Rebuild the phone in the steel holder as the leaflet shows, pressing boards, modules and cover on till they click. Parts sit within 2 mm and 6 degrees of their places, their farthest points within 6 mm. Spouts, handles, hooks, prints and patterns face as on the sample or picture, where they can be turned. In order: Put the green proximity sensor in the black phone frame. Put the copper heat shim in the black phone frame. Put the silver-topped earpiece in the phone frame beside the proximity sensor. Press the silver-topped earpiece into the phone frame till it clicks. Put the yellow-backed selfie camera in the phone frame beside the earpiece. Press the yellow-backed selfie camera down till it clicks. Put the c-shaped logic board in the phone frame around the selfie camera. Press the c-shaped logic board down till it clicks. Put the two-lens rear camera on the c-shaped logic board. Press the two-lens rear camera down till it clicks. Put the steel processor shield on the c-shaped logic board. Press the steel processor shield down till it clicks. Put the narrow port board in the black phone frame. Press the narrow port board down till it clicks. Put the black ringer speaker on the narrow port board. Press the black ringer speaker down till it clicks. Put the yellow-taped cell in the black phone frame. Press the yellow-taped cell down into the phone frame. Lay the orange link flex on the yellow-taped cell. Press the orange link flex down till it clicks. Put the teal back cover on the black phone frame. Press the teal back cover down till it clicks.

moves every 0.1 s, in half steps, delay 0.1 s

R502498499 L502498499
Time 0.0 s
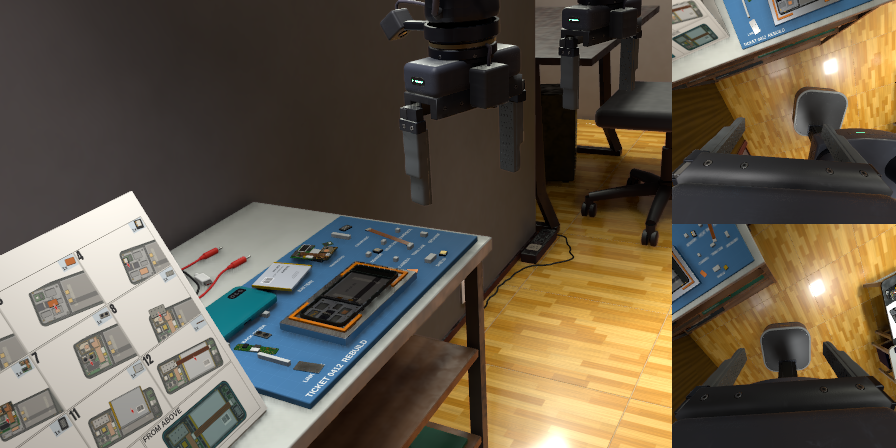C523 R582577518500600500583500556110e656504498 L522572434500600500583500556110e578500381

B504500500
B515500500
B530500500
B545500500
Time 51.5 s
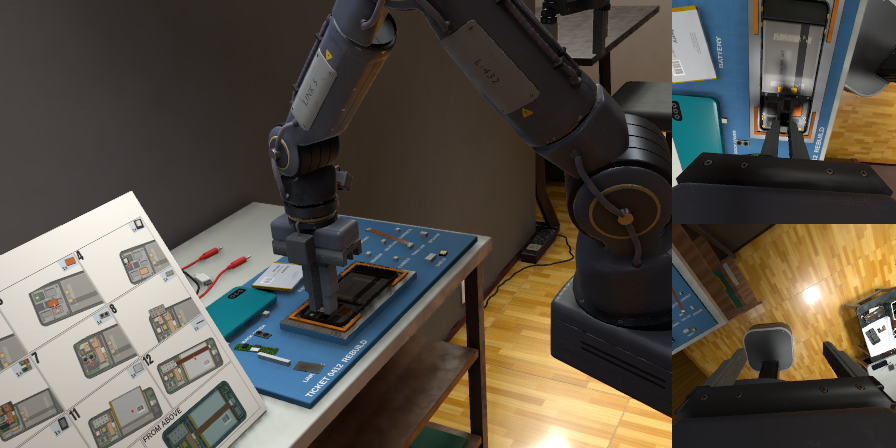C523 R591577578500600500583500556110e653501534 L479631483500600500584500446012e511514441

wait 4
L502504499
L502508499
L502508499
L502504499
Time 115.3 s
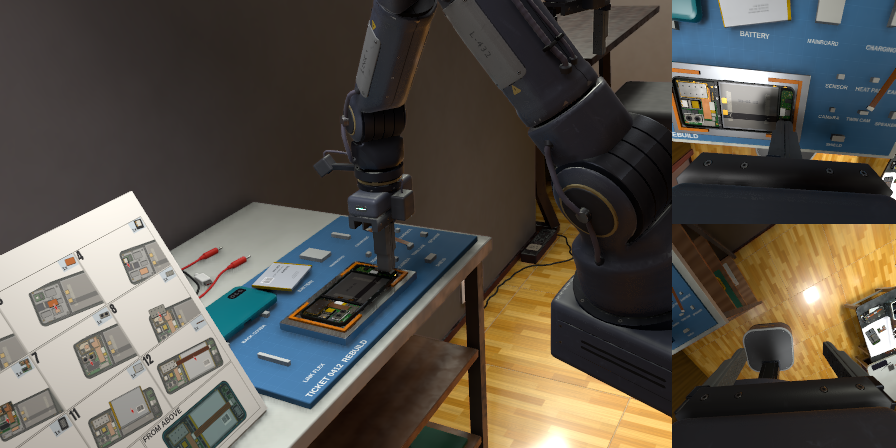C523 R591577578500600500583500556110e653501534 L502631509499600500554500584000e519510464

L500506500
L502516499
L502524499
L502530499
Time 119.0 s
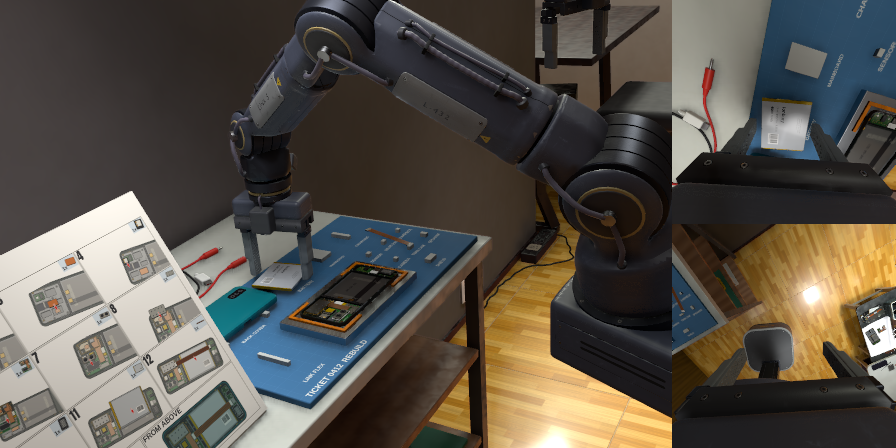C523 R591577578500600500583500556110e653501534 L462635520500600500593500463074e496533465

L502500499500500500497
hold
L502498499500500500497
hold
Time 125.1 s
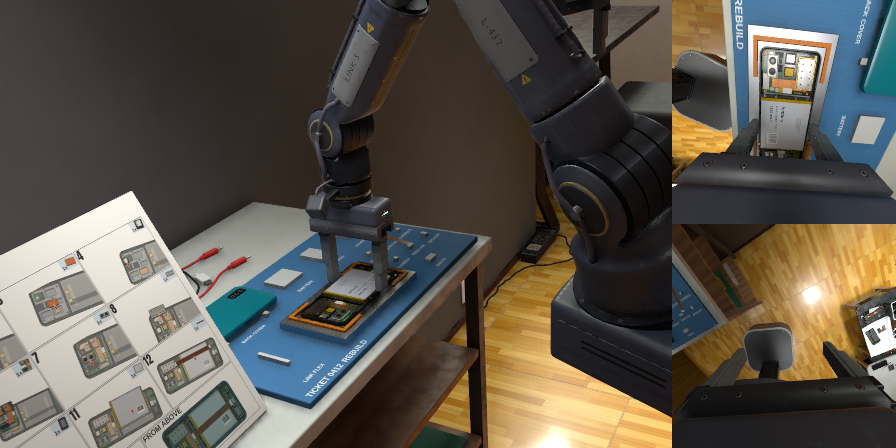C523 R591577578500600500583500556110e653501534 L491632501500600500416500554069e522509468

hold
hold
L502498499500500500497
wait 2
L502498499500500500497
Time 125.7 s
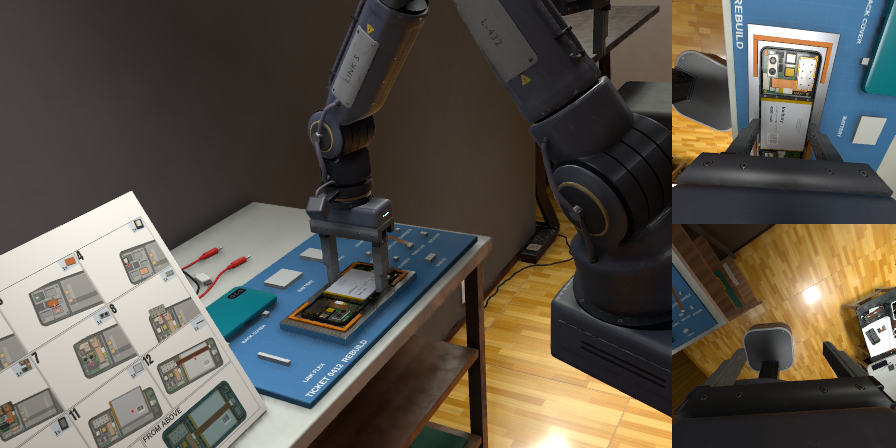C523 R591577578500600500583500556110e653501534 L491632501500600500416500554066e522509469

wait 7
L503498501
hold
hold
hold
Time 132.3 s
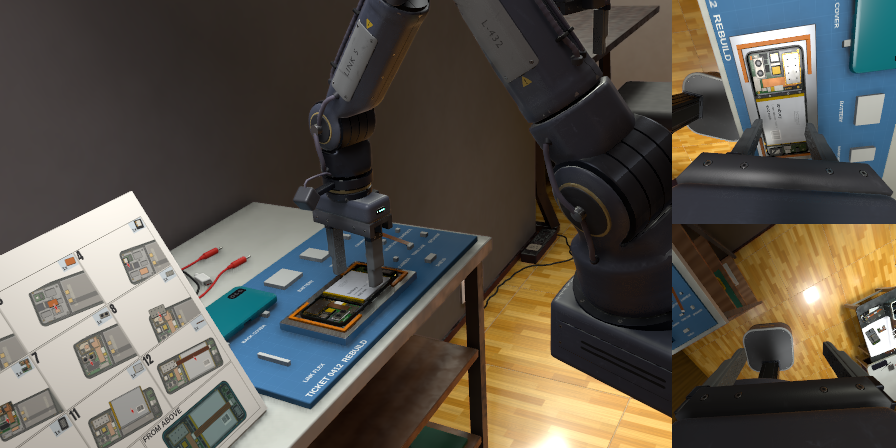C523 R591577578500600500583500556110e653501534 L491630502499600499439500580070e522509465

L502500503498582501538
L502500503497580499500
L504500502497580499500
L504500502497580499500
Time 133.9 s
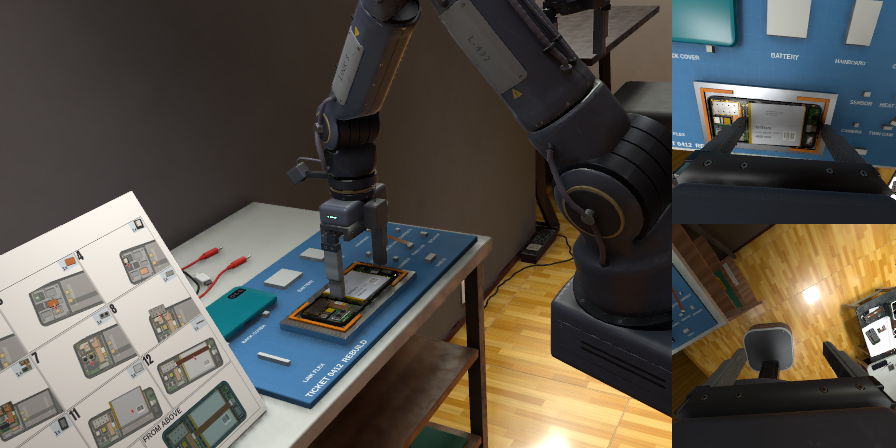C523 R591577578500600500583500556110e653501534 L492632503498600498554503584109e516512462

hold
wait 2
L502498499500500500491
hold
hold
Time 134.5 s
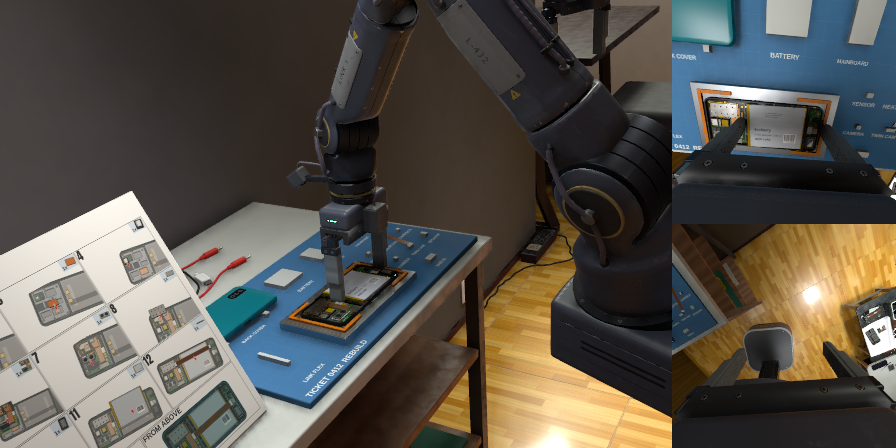C523 R591577578500600500583500556110e653501534 L492633504498600498554503584109e516512462

hold
hold
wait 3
L502500499500500500504
hold
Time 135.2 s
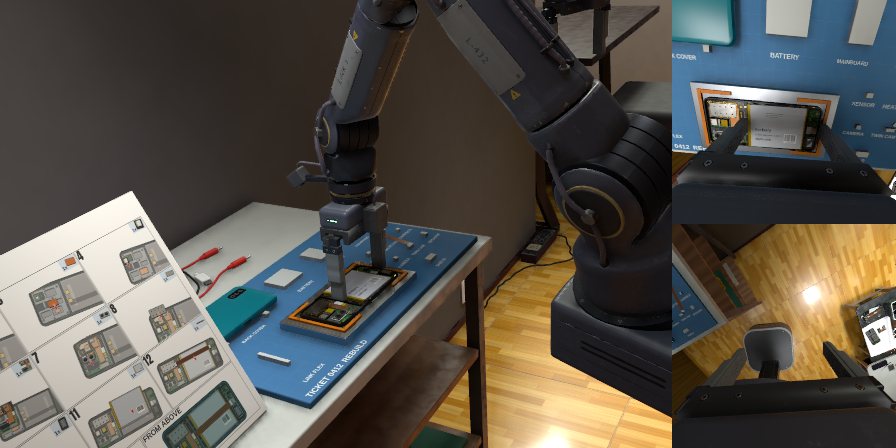C523 R591577578500600500583500556110e653501534 L492632504498600498554503584102e516512462

hold
hold
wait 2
L502494499
L501486497503500498500
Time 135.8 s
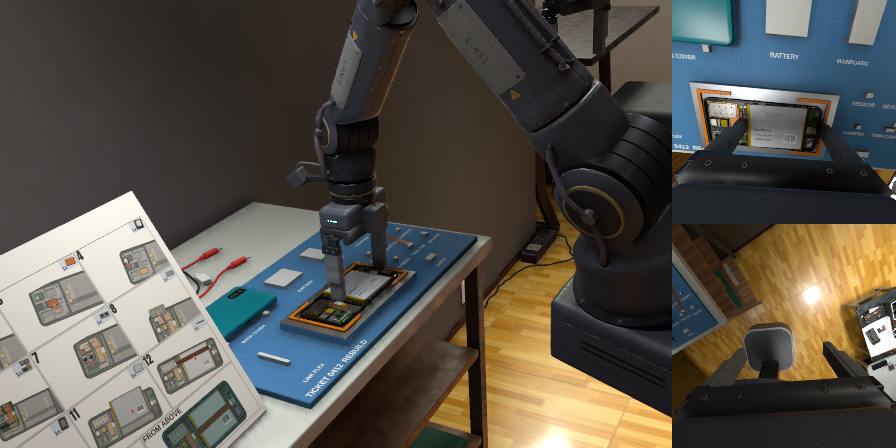C523 R591577578500600500583500556110e653501534 L492633504498600498554503584106e516512462

L501482497505500497500
hold
hold
hold
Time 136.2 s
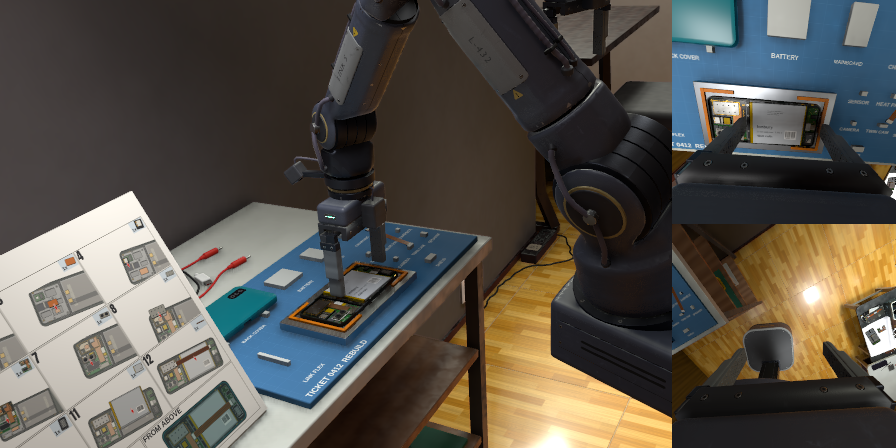C523 R591577578500600500583500556110e653501534 L492630503500600500554500584106e516511460

L502498499500500500460
L502498499500500500460
L502498499500500500460
hold
L502500499501500502460
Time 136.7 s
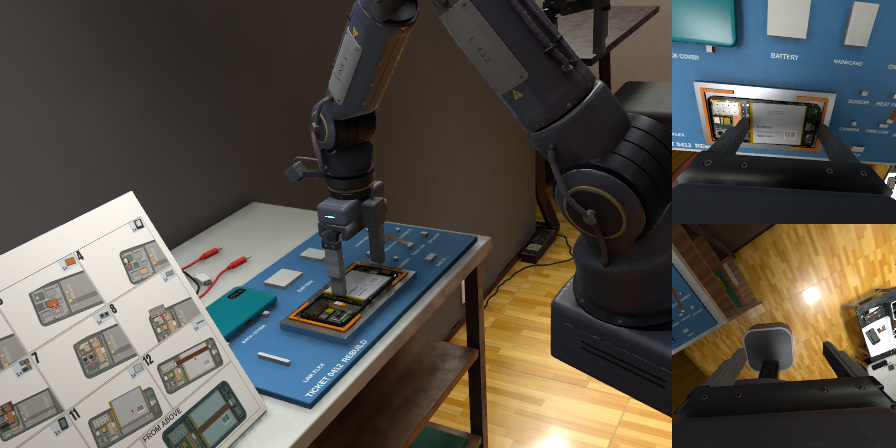C523 R591577578500600500583500556110e653501534 L492630503500600500554500584084e516511460

L501500497501500502460
L501498497500500500460
hold
hold
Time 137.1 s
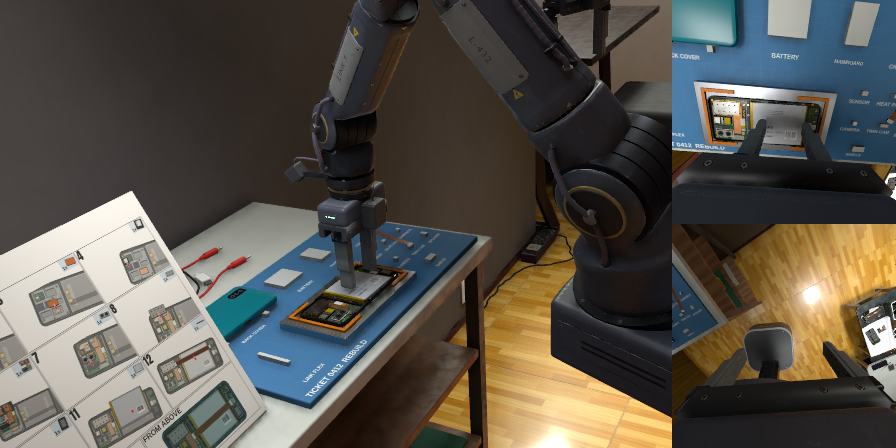C523 R591577578500600500583500556110e653501534 L492630503500600500554500584036e516511460

hold
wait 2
L499502494
L496504486
L494508483
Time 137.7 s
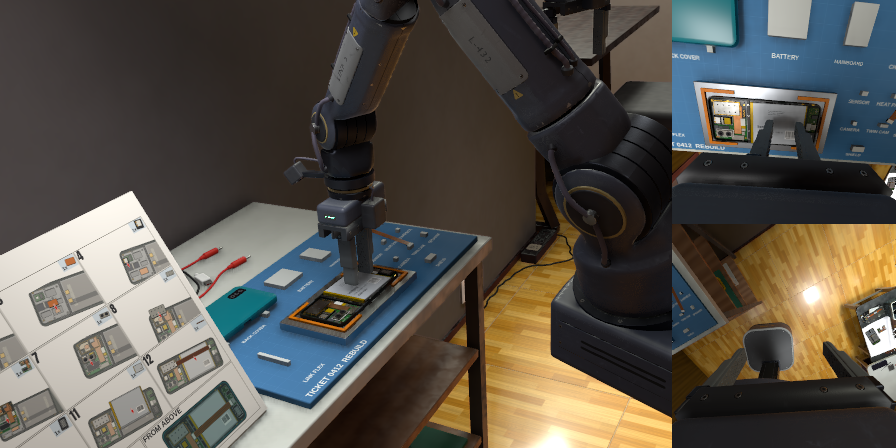C523 R591577578500600500583500556110e653501534 L491631503500600500554500584030e516511459

L497512488
L500518496
L502524499
L502530499
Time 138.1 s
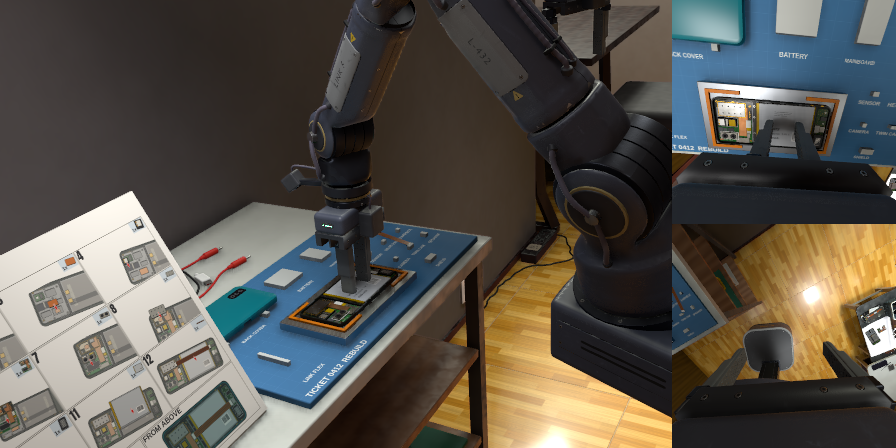C523 R591576578500600500583500556110e653501534 L490632501500600500554500584030e515512459

hold
hold
hold
hold
L502506499
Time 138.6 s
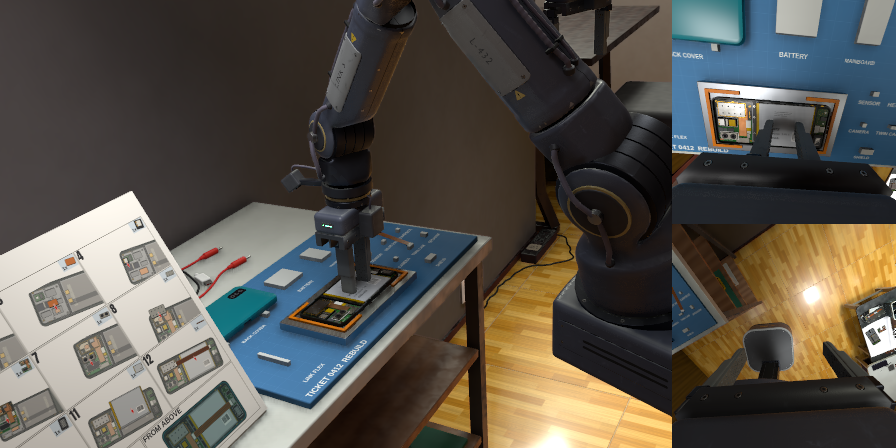C523 R591577578500600500583500556110e653501535 L490632501500600500554500584030e515512460

L502484499
L502478499
hold
hold
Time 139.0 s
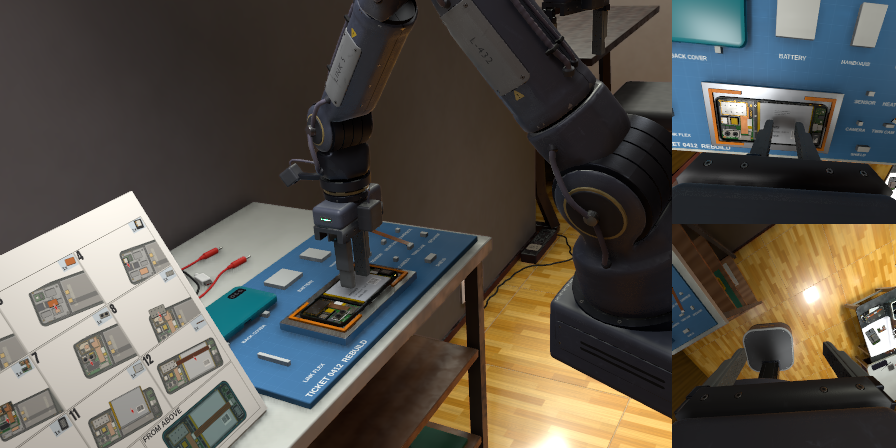C523 R591577579500600500583500556110e653501534 L490630501500600500555500584030e516511458

hold
L505500511500502500487
L508498525500504500500
L514498550500508500500
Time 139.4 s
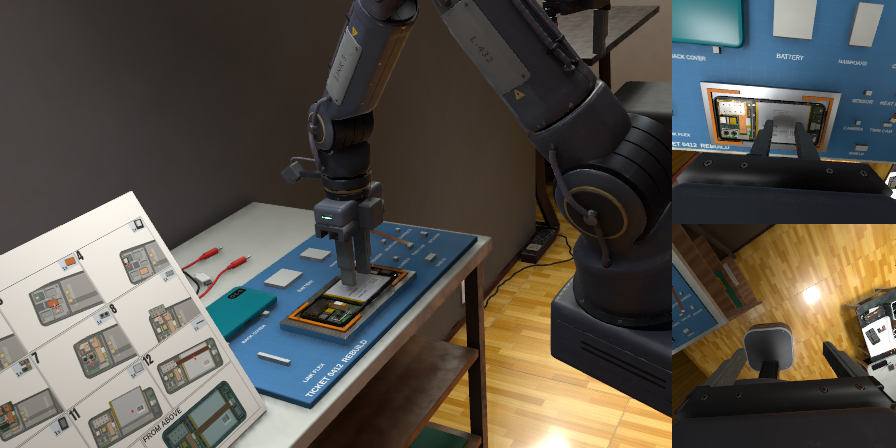C523 R591577578500600500583500556110e653501534 L491630503500600500556500583030e516511459

L519498573500512500500e488518538
L522500590502514499500e486522550
L522500594502516499500e490524557
L522498599502516499500e495526561
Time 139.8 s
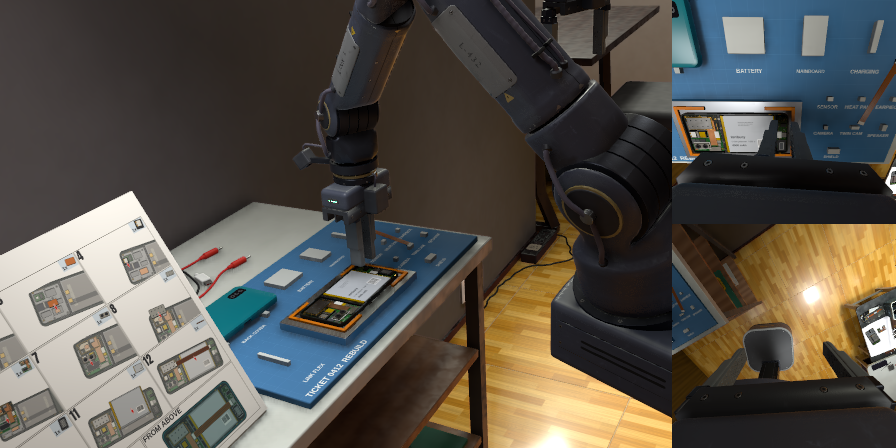C523 R591577578500600500583500556110e653501534 L495630521501600500563500577017e514515469

L523498596500516500500e497530560
L523500596501516502500
L524502598503516501500
L521512593502514499500
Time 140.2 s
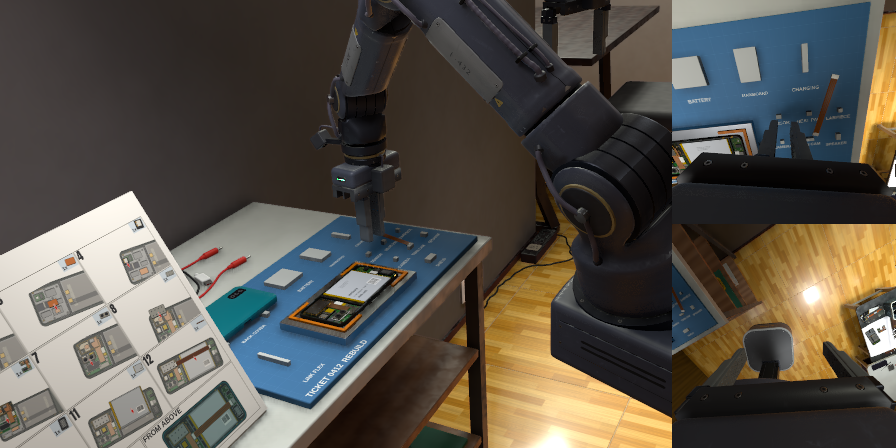C523 R591577579500600500583500556110e653501534 L499630541501600500572499570017e514521482

L519520585502514499500
L514522562500510500500
L510516536501506502500
L505510516
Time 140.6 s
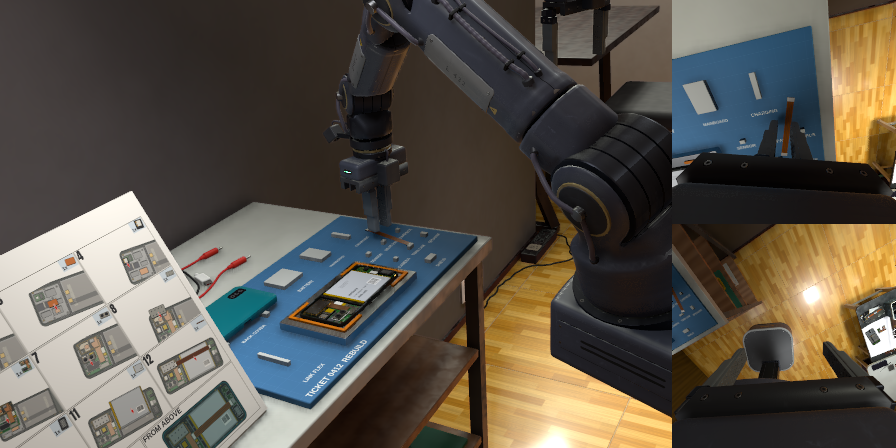C523 R591577579500600500583500556110e654501534 L503634555501600500577499564017e515529492

hold
hold
hold
L502498499
hold
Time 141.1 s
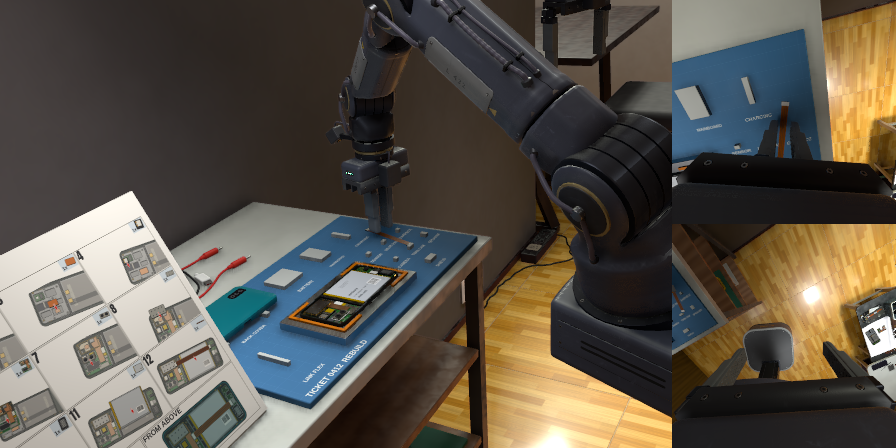C523 R591577579500600500583500556110e654501534 L503635555501600501577499564017e515529493

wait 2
L499506498
L499514498
L499516498500498500500
L500512500
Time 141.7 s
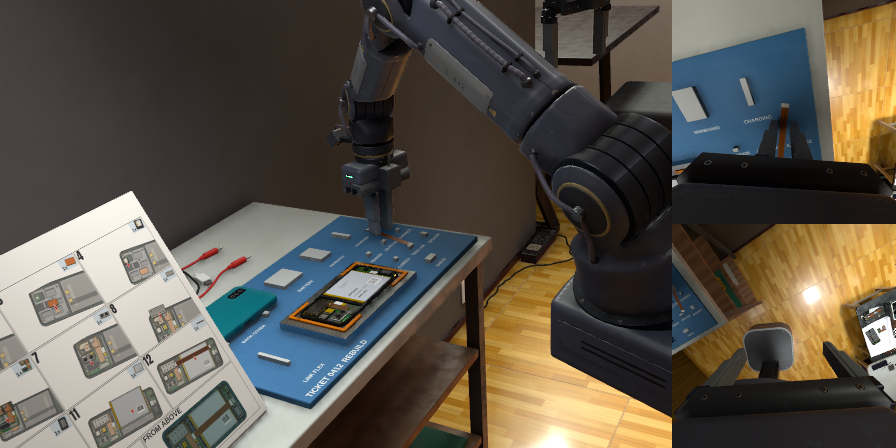C523 R591577579500600500583500556110e654501534 L502637556501600501577499564017e514530494

hold
hold
hold
L502502499500500500497
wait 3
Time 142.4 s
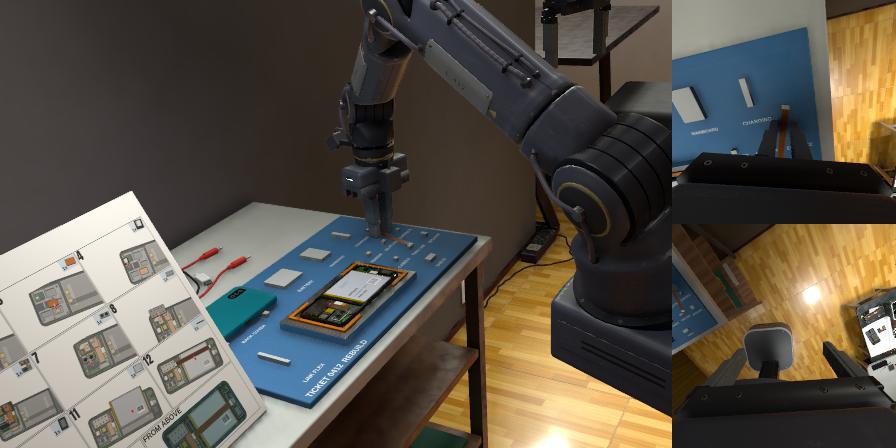C523 R591577578500600500583500556110e653501534 L502637556500600500576500565017e514531494

hold
L502502499502502499497
hold
L503502501502500499497
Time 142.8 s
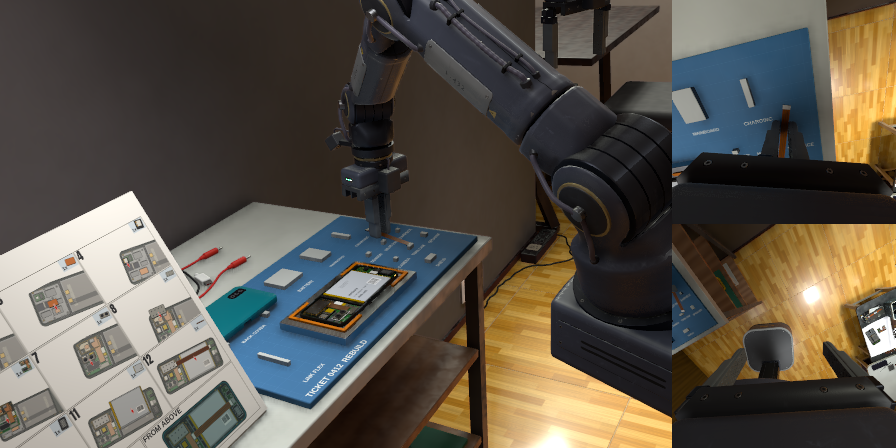C523 R591577578500600500583500556110e653501534 L502637555500600500577499564011e514531494

hold
hold
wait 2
L504490500
L502478496500502500500
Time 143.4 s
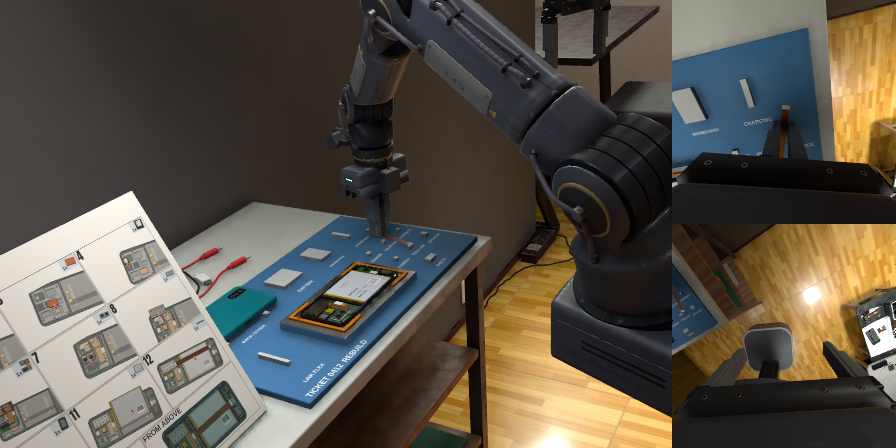C523 R591577579500600500583500556110e653501534 L502637556501600501576499564009e514530494

L499464482500512500500
L494456464500526500500
L488468435500544500500
L485484411500562500500
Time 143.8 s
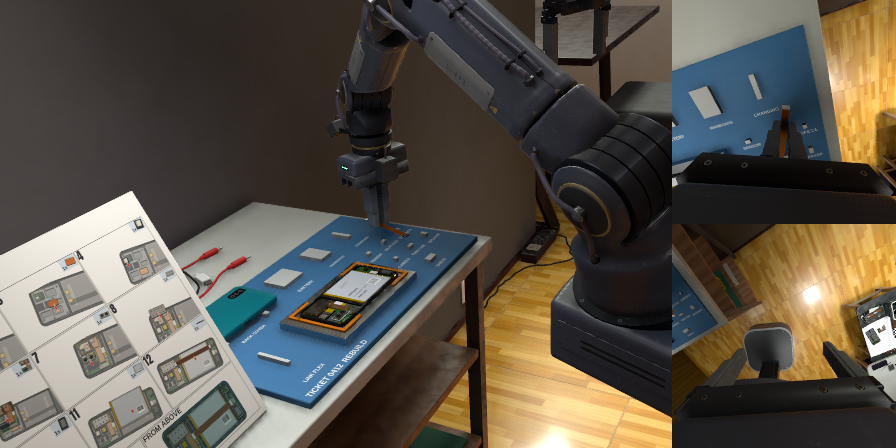C523 R591577579500600500583500556110e654501534 L501630549501600501587499550009e513525486

L482496397500574500500
L481498395500576500500
L480498390498578501500
L481498392499578503500
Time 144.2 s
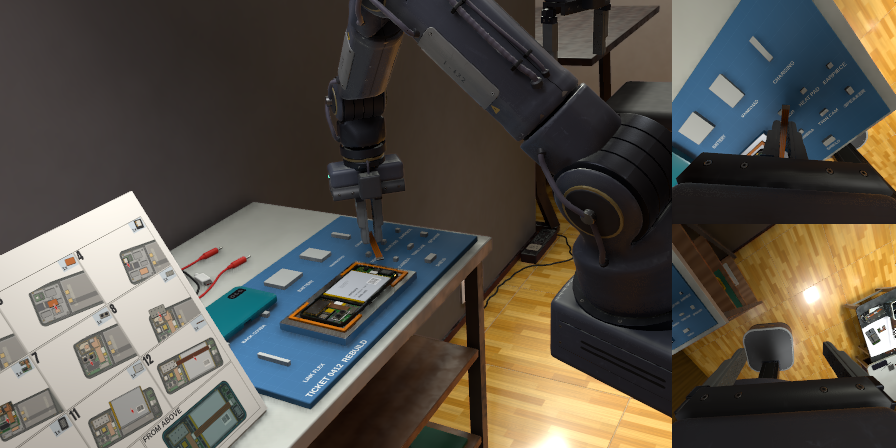C523 R591577578500600500583500556110e653501534 L497629527500600500600500498009e509519469

L483500395500576500500
L484500404500568500500
L488504426498552501500
L492506451498536501500
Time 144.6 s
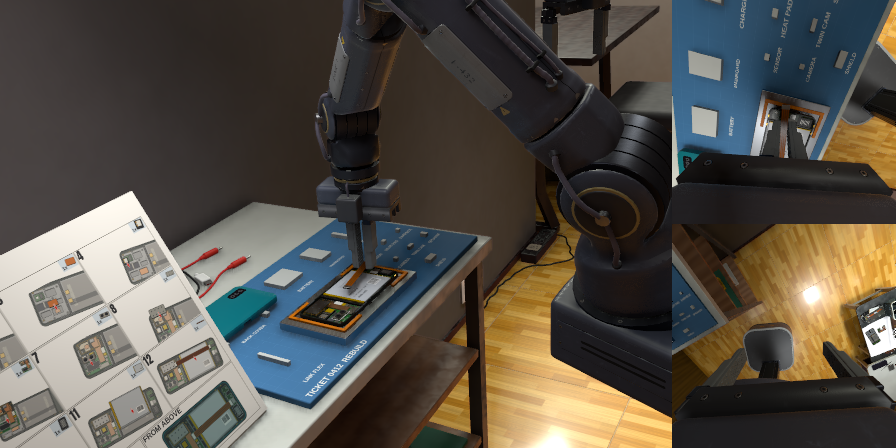C523 R591577578500600500583500556110e653501534 L493630507500600500588500452009e509516454

L498504478500518500500
L500500493
hold
hold
